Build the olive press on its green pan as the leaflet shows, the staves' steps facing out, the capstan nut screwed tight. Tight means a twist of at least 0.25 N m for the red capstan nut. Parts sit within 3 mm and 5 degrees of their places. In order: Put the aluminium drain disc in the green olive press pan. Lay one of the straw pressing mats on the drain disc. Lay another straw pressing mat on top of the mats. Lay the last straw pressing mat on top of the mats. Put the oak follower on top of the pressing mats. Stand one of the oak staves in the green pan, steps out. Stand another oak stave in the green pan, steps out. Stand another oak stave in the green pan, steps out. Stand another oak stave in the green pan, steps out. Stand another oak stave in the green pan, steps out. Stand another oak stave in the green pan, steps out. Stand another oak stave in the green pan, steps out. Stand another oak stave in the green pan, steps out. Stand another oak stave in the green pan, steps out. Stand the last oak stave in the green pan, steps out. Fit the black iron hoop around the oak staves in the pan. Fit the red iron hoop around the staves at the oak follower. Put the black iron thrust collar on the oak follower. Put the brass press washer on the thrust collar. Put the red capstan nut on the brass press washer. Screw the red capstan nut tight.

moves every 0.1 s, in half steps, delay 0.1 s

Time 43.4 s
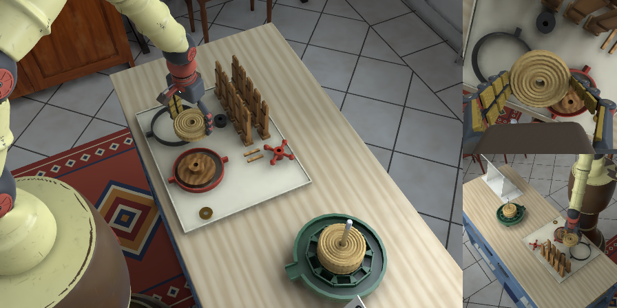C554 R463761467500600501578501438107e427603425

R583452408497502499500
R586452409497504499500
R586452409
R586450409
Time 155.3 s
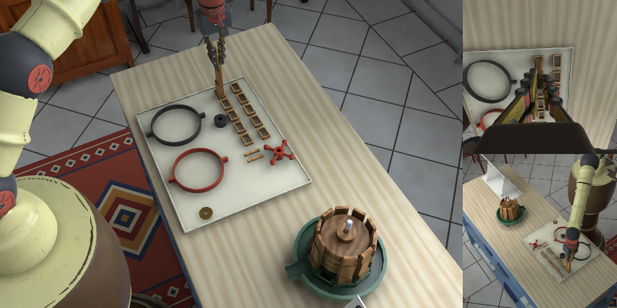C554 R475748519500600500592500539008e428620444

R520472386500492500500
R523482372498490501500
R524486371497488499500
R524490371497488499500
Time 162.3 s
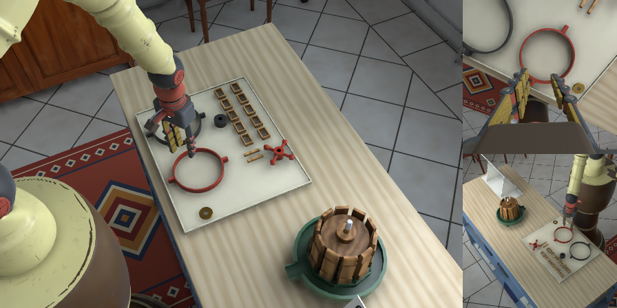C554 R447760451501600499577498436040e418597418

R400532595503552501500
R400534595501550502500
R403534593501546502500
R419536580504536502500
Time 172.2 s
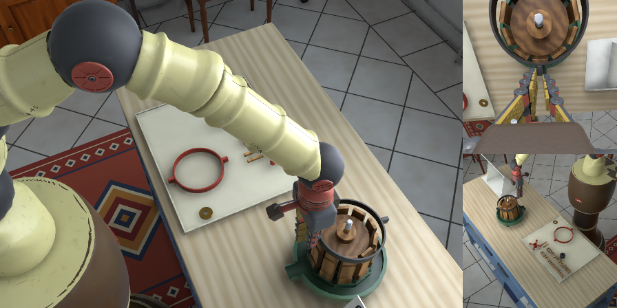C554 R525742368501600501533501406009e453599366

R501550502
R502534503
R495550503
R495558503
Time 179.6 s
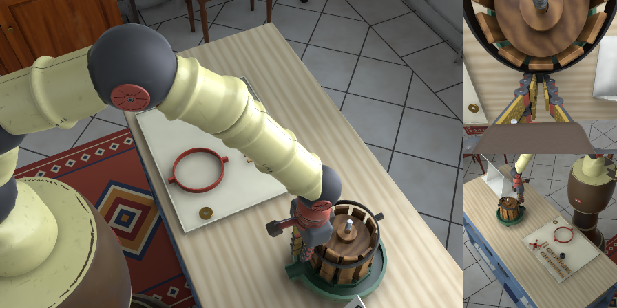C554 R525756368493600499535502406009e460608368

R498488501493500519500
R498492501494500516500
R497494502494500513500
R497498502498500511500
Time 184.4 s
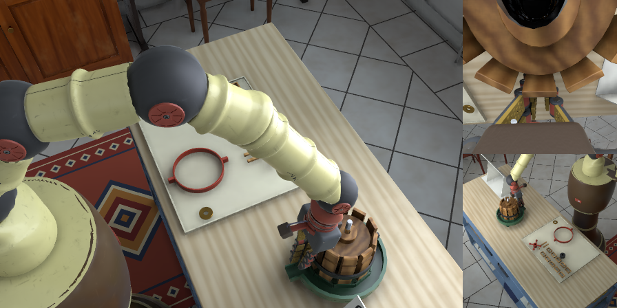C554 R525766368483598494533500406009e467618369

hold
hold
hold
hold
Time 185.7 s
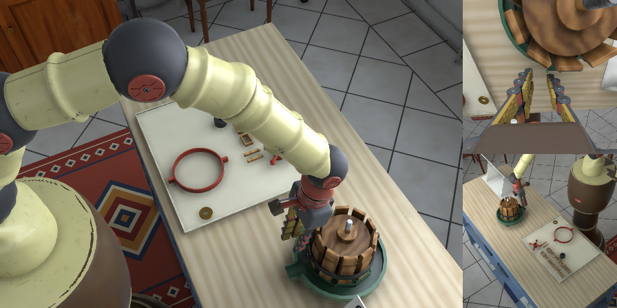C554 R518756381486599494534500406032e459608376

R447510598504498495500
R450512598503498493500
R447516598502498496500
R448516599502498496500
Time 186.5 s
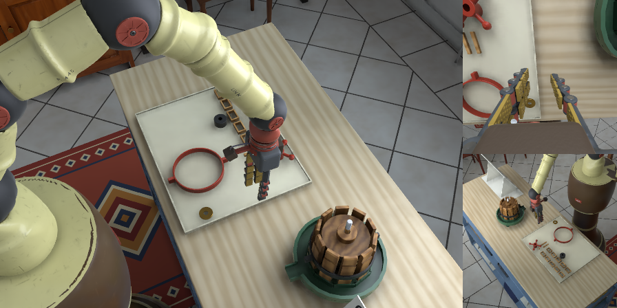C554 R498763422493600496537499407040e449607399

R450516598504498495500
R450518598504498495500
R450520598504498495500
R451520595504498495500
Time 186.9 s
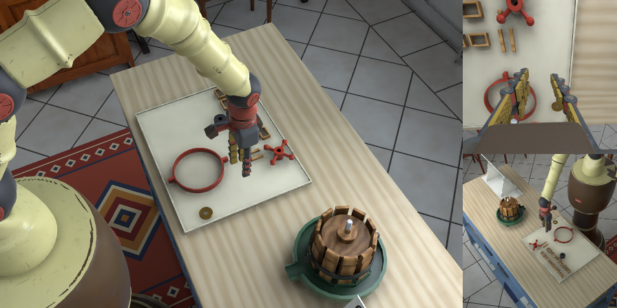C554 R488767442497600498539499408040e443610412

R457524584504498495500
R465526567
R478528539
R491522518
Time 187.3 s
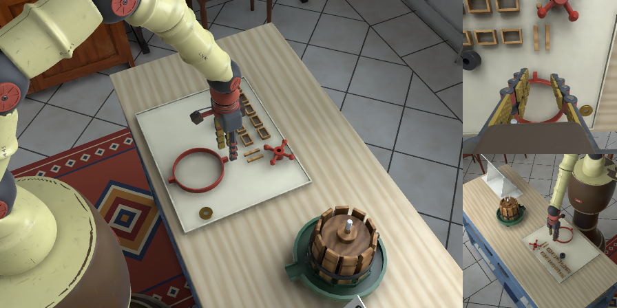C554 R481772456500600499539499408040e440615421

R498514504
R498504501
hold
hold
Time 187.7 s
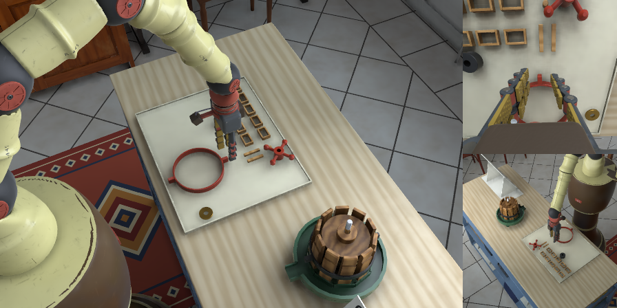C554 R481774457499600499540500408040e440616421

R498514501
R497530502500500500460
R496538501
R498530501
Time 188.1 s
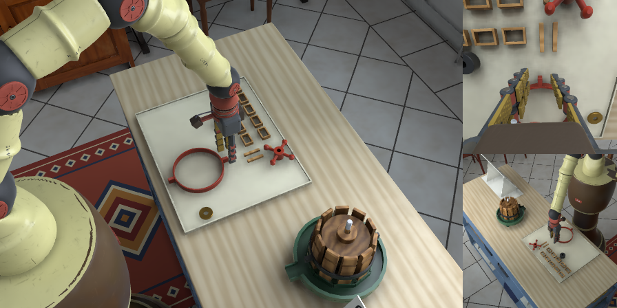C554 R481780457499600499540500408040e442620423

R497516499
hold
hold
hold
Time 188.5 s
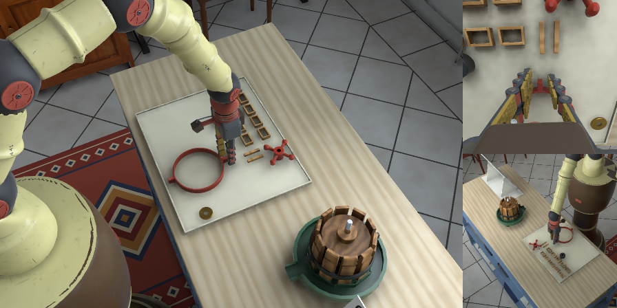C554 R481782457499600500540500408020e443622424

hold
hold
hold
R496480501
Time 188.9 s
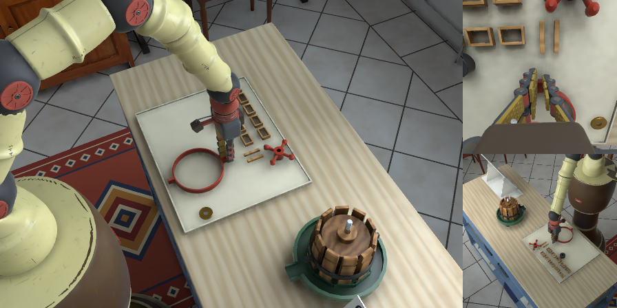C554 R481782457499600499539500408009e443622424

R492458498
R485430496
R474416491
R465408487
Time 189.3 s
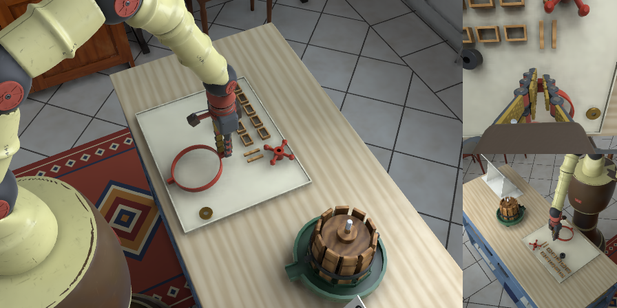C554 R478770456500600500539500408009e437611420

R458412484498500501500
R451418480
R442426478
R438436476
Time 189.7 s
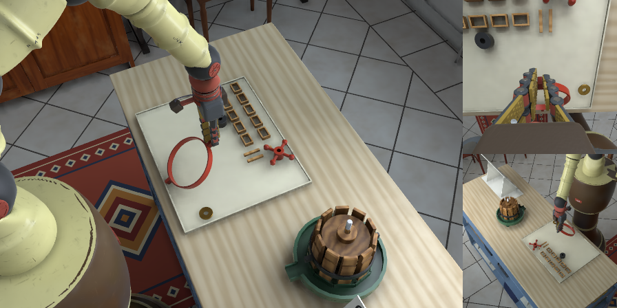C554 R469753452501600501539500408009e427597412

R438446476
R449456481
R461462485
R464450483
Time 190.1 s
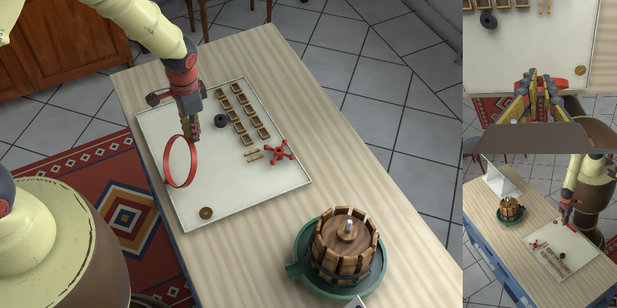C554 R459744447501600500539500408009e418588406

R464434478
R478424464
R499426448
R529436432498502501500
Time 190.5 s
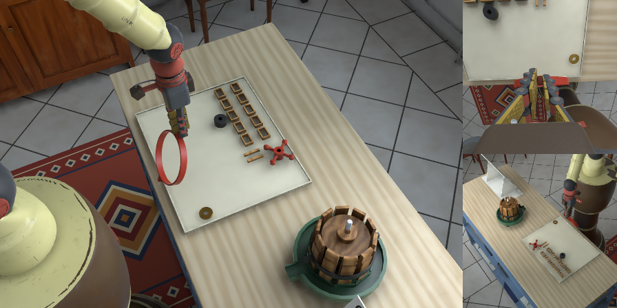C554 R455730440500600500539500408009e409579395

R553448421498504501500
R572460421498504501500
R580470422498504501500
R583476423497504499500
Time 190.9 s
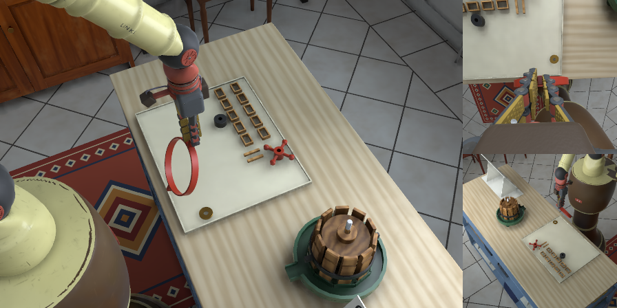C554 R468721423499600501537501407009e409575385

R583478423497504499500
R583476423499504498500
R582476421499504498500
R583476423499504498500
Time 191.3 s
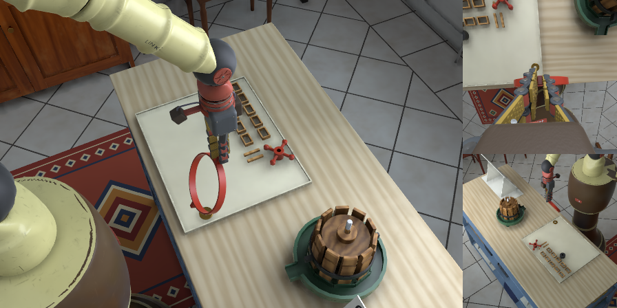C554 R485717407499600501535501406009e415576379

R583478423
R585478422497504499500
R584478420497504499500
R585476422499504498500
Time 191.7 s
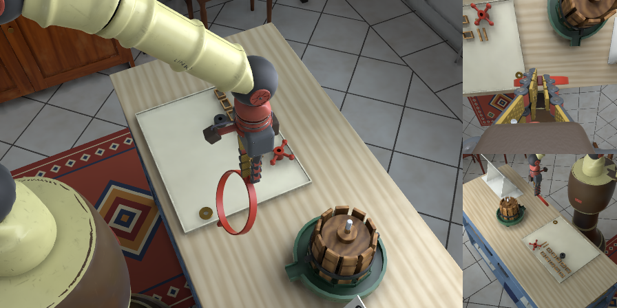C554 R502713391499600501532501405009e423578374

R583476423499504498500
R581476427
R575478433499502498500
R563482446499502498500
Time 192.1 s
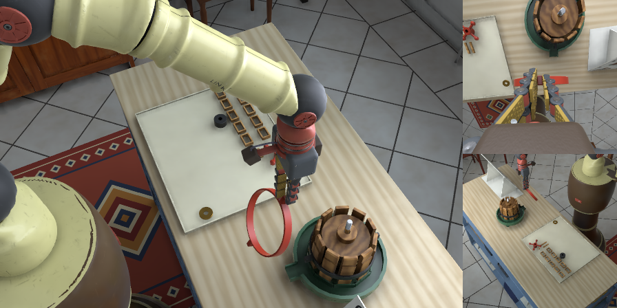C554 R521709374499600501530502405009e432581368

R550486460
R537488476
R526492488
R514494496
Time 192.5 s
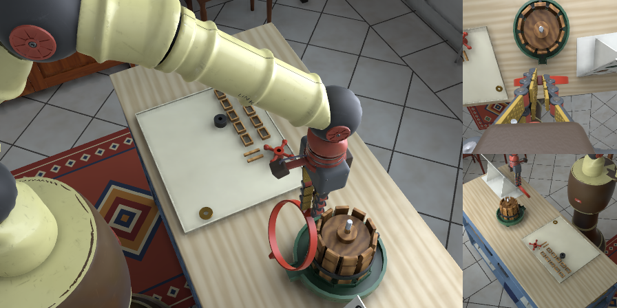C554 R529707370499600501530501405009e438584366

hold
hold
hold
hold
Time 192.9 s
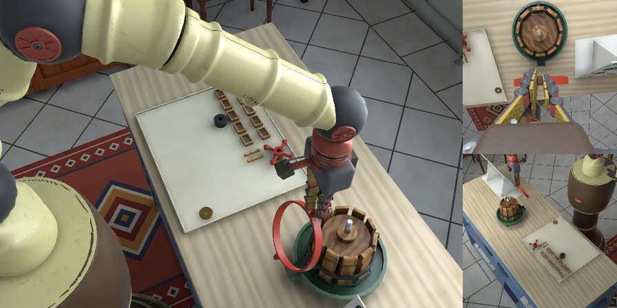C554 R529707370500600501530501405009e438584366

R513496506
R535496513
R559500521
R575506527
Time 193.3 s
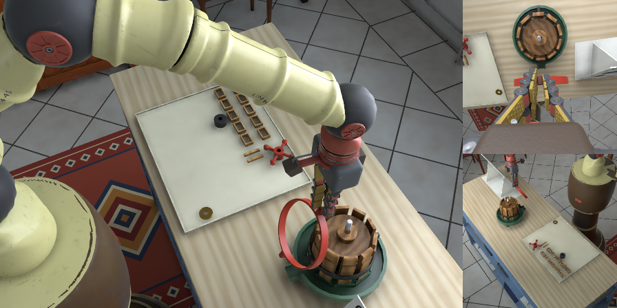C554 R536707372499600501530501405009e444587367

R582514529500500500500
R580522531
R574534528
R570542526
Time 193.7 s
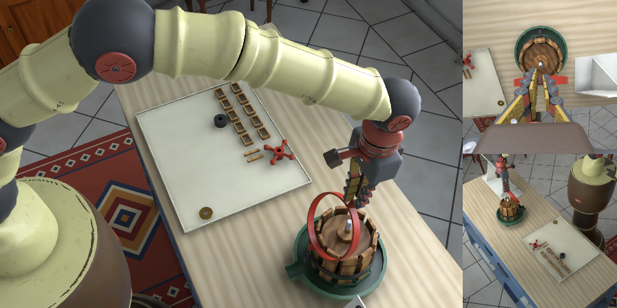C554 R553713377497600500530501405009e458600370

R563548523
R554552519
R542552516
R532550512
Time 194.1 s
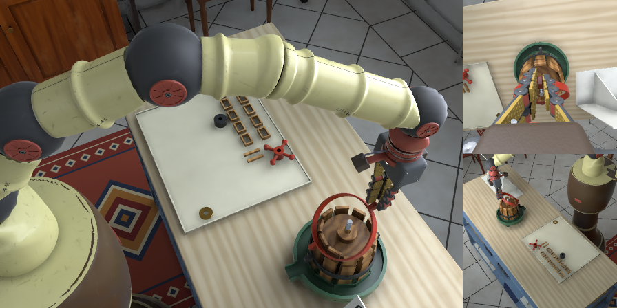C554 R566726382497600500530501405009e469614373

R524546511
R518542509
R514538507
R512538507
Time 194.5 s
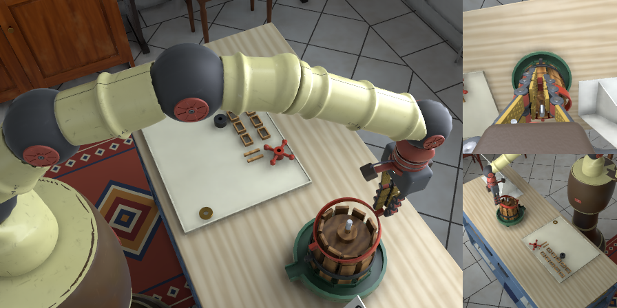C554 R570734383498600500530501405009e474622374

R508536504
R505536504
R501536502
R496536501501500497514
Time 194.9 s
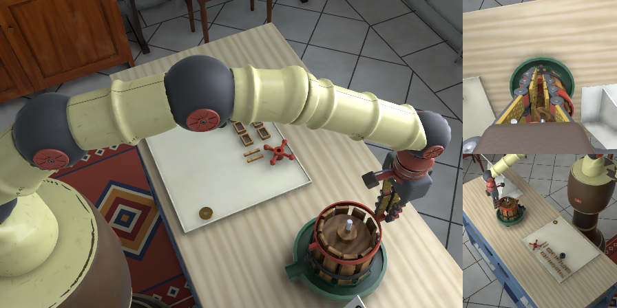C554 R572743384498600500530501405009e477628374

R494530499
R494520499
hold
R496500501
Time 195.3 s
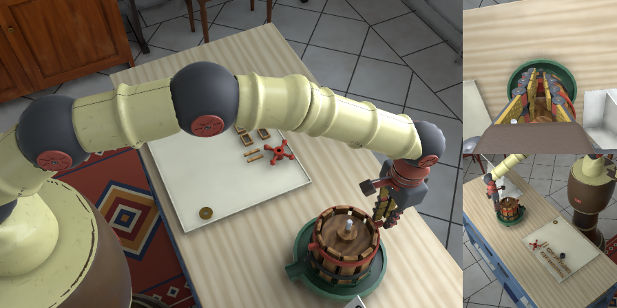C554 R572747384499600501530501405021e478630374

hold
hold
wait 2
R496478501
R491458504500500500528
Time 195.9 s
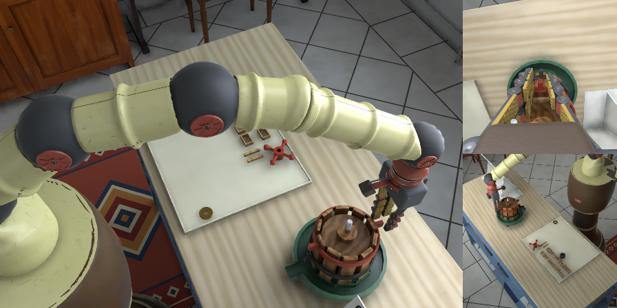C554 R572746384499600501530501405023e477630374

R477444520
R459450539
R441468563500498500500
R428488579500496500500
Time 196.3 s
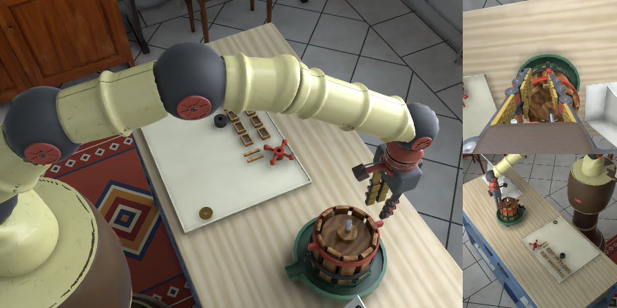C554 R565737391500600501530501405037e471619378

R421506587498496501500
R421514587498496501500
R422522585501496502500
R421524584501496502500
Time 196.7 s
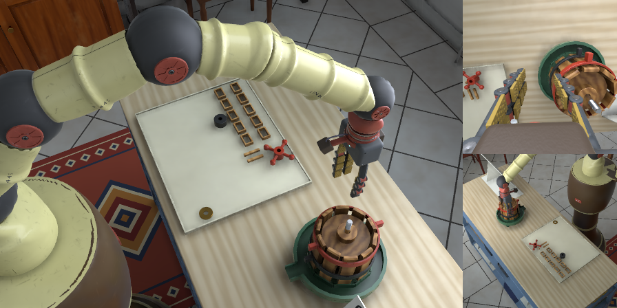C554 R549740409500600500533500406051e464613387

R421524584501496502500
R420524585500496500500
R422524585500496500500
R421526584501496502500
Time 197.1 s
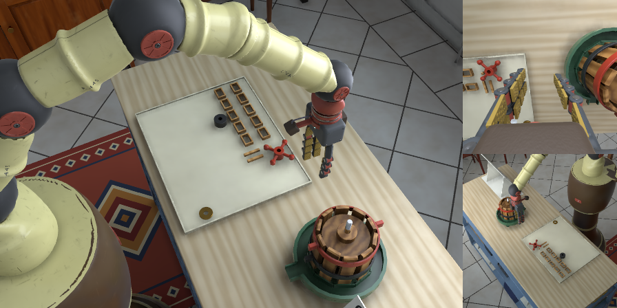C554 R533746426500600500536500407051e457610397

R421526584501496502500
R421526584500496500500
R422524585500496500500
R421524584501496502500
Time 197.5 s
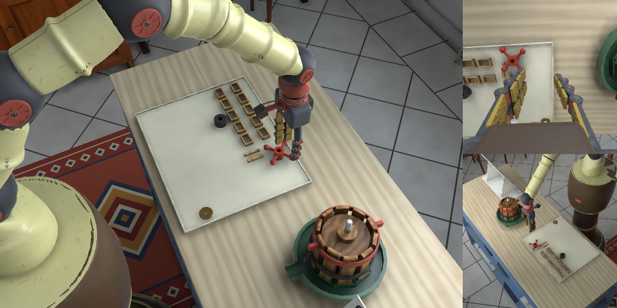C554 R518751444500600499538499408051e451610407

R421526584501496502500
R421526584502494499500
R422526585
R421526584500496500500
